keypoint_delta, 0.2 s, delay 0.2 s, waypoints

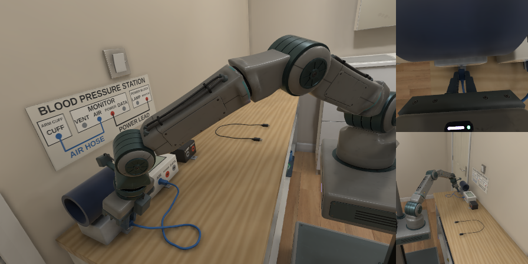R -225 370 374, -36 91 18, 45 0 89, 14. Base. Camera 1210, -5 39 92, 99 14 0

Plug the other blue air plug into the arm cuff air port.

R490500506505500514494500489 B500500500
